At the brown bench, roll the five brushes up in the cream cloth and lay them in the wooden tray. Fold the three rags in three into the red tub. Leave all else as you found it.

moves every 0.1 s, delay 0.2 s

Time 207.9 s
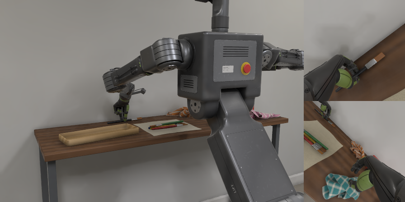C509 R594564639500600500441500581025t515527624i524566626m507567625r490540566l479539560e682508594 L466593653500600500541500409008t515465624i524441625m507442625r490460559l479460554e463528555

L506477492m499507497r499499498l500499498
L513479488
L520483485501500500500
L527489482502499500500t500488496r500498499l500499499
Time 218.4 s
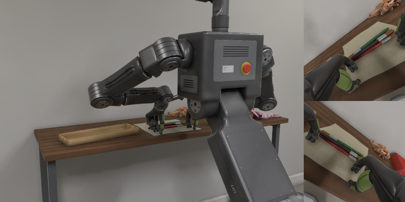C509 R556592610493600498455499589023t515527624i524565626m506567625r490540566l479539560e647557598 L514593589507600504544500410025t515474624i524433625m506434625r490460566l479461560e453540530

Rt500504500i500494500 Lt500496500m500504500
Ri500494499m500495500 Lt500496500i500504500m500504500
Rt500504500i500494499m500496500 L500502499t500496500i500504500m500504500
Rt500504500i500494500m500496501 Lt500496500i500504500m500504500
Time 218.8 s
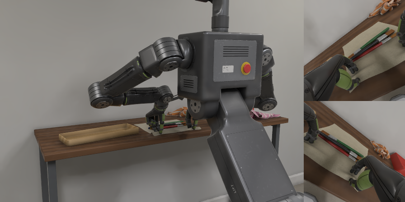C509 R557593610493600498455499589013t515532624i524558626m506562625r490540566l479539560e647557598 L514593589507600504544500410017t515470624i524437625m506438625r490460566l479461560e453540530

R501502499t500504500m500496500 Lt500496500i500504500m500504500
Rt500504500i500495500m500496500 Lt500495500i500504500m500504500
Rt500504500i500494499m500496500 Lt500495500i500504500m500504500
Rt500505500m500496501 Lt500495500i500504500m500504500
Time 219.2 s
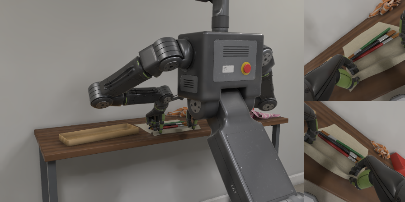C509 R557593610493600497455499589004t515536624i524552626m506557625r490540566l479539560e647557598 L514593589507600504544500410008t515466624i524442625m506443625r490460566l479461560e453540530

Rt500505500i499496499m500496501 Lt500495500i500505500m500504500
Rt500506500m500496501 Lt500495500i500505500m500504500
Rt500507499m500495500 L499502500t500497500i500506500m500504501
Rt500504499m500495500 Lt500499499i499507498m500505500
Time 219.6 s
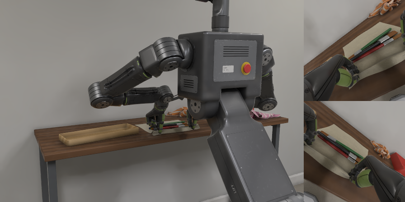C509 R557592610493600497455499589000t515538625i524549625m506552625r490540566l479539560e647557598 L514593589507600504544500410001t515463625i525445626m506447625r490460566l479461560e453540530

R501502499t501509497i499496498m500497498 L499502500i499508498m500505500
Rt502520492i497491496m499493495r500500497l500501498 Lt501486496i498506498m499504498r500500499l500500499
Rt503531486i495487494m499489492l501500497 Lt502475491i497509496m499507495r500500497l500500497
Rt504532485i495485493m499487492r500500497l501500497 Lt504467486i495512494m499511492
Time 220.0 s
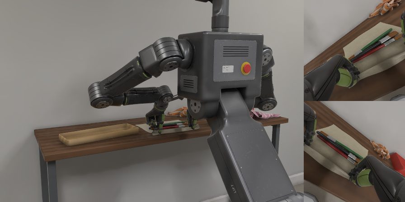C509 R557592610493600497455499589000t515539625i524549625m506551625r490541566l479539559e647557598 L514593590507600504544500410000t515463625i524451625m506452625r490460566l479461560e453540530

R501502499r500500497l501500497 Lr500500497l501500497
Ri500483493r500500497 L499501499499499501500t504470486r500500497l501499498
Rr500500497l500500498 L499502499i499516493m501512493l501499498
Rr500500497l500500498 Lr500500497l500500498
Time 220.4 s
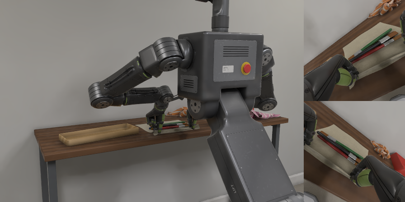C509 R557592610493600497455499589000t514540625i521550626m505551625r490540561l479539555e647557598 L514593589507600503544500410000t513460624i520449626m503450624r490460562l479460556e453541530

Ri495486494l500500498 L498502499500500500500l500500498
R501503499r500501497l500501498 Lr500499497l500500498
Rl500501498 Ll500499498
Ri493489495 L499503499l500499498
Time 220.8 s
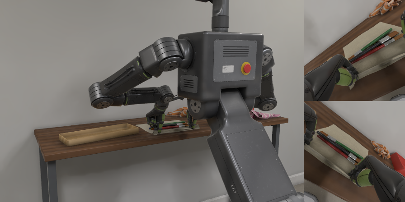C509 R557592609493600497455499589000t514540625i526547624m506551625r490541558l479540553e647557598 L514593589507600504545500410000t513460625i519449626m507450625r491460558l479460553e453541530

R501502500r499501499l500501499 Lr499499498
Ll500499499
Rr500501499l500501499 L499502499r499499499l500499499
Rr500501499 Lr500498499
hold
Rr500501499
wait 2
R501501500 L499501499499500500500
R501499501499500499500 L498499500498500500500
R500496501498501499500 L498496501498500500500
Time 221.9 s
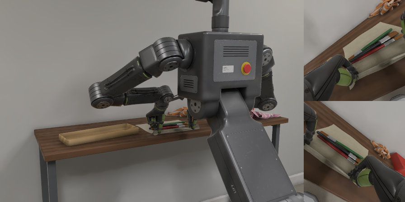C509 R557592609493600497455500589000t514540625i526547625m506551625r490543556l478541551e647557598 L514593589507600504545500410000t513460625i519449626m507450625r490457556l478458551e453541530

R499493502497501499500 L498493501498500499500
R499490503497500498500 L497491501497500499500
R499489504497500498500 L497490502496500499500
R498491505496500498500 L497490504496500498500
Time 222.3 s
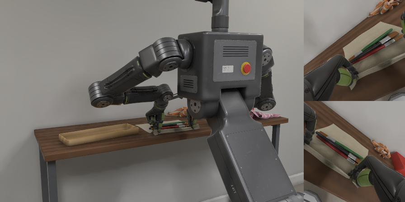C509 R556591610495600493456503590000t514540625i526547625m506551625r490543556l478541551e645557600 L513591590508600500544497410000t513460624i519449626m507449625r490457556l478458551e453539531

R498492506496500497500 L497491505496499498500
R498493506496500497500 L496493505495500498500
R498493506495500498500 L496493505495500497500
R497493506495500498500 L496493506495500497500
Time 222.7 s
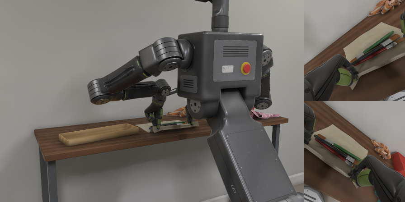C509 R555587612498599488456510589000t514540625i526547625m506551625r490543556l478541551e641556603 L512588592510599494545490411000t513460624i519448626m507449625r490457556l478458551e452536533

R497493506496500497500 L497493506495500498500
R498494506496500497500 L496493506495500498500
R498495507495500498500 L496494506495500497500
R497496507495500498500 L496496506496500497500
